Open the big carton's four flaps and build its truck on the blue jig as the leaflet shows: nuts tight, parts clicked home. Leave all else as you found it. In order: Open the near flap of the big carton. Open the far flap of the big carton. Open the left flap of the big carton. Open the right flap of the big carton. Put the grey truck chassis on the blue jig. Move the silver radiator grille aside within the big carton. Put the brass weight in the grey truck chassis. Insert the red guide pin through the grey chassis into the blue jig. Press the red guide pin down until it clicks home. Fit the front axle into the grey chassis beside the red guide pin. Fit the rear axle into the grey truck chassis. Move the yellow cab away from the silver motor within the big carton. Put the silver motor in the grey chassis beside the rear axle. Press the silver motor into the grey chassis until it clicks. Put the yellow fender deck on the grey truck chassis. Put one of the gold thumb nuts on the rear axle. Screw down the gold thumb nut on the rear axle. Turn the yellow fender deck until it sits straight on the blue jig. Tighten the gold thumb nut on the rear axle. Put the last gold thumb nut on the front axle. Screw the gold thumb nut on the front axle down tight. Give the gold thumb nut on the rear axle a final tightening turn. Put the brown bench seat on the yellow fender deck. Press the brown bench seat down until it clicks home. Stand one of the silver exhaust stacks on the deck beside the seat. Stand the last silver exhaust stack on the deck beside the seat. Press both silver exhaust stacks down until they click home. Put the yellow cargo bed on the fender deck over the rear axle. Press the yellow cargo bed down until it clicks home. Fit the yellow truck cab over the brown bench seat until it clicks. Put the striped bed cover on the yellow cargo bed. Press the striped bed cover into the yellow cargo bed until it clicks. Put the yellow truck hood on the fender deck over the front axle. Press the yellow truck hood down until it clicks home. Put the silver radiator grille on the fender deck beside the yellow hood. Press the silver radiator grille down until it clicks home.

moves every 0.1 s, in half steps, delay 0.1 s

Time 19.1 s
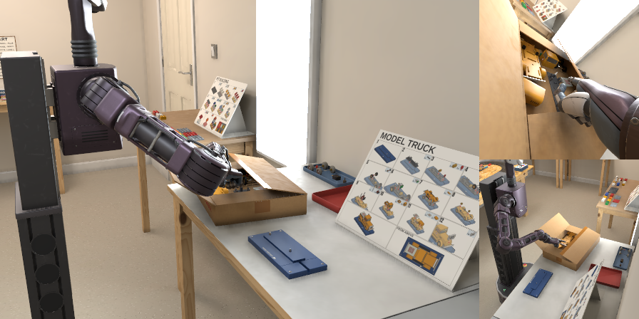C516 R492628598508598515544482588000t534570572i522621582m505534554r492532549l483531546e479579504

R525514540509506496500
R528510542506502497500
R530508541506500497500
R529506540505500495500e512506534
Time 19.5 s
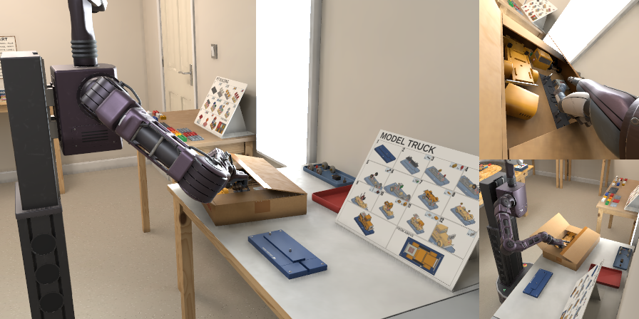C516 R498631606511597521547476585000t534570572i522621582m505534554r492532549l483531546e479585509

R527496538507500495500
R524482532509500494500
R524464522509500494500l500501500
R525450514507500495500l499501500
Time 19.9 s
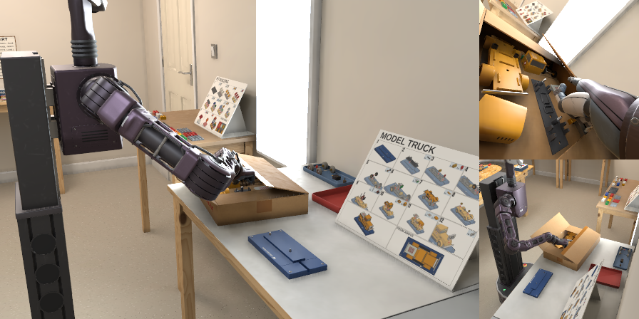C516 R503629613515595527546469583000t534570572i522621582m505534554r492532549l483531546e481586515

R528444511i500501498l498501500
R532444511500500500500i501504494l498500500
R537446512i501505493l500499500
R541452511498500500500l501500500
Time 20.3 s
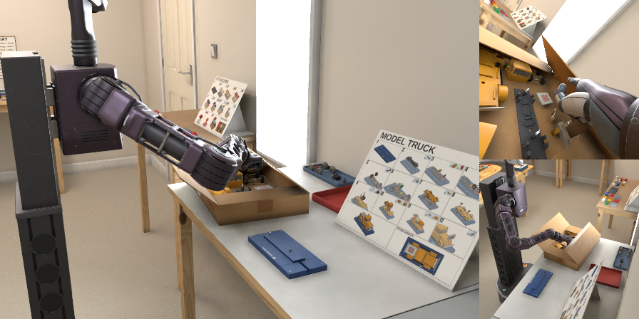C516 R510618616516594529546467583000t534570572i523621582m505534554r492532549l481532546e484580517

R545456514498502502500i501505493l502500500
R549462516498504502500i500505492
R552468519496506501500i499504492
R554474521496508501500
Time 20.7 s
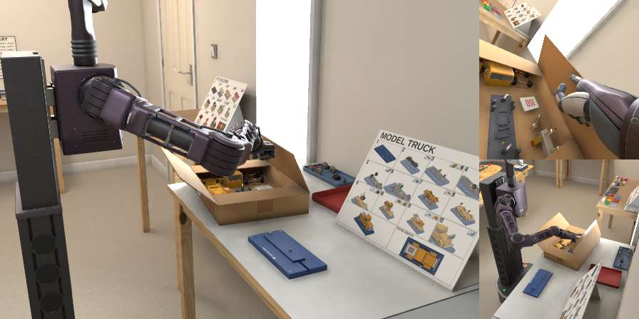C516 R520610619515595527548469582000t534570572i524626574m505534554r492532549l482532546e489573521

R557484522498510500500i498501498e516478536
R557492522498514500500i499500500
R557502522498514500500i499499501
R557510522498514500500i500498502
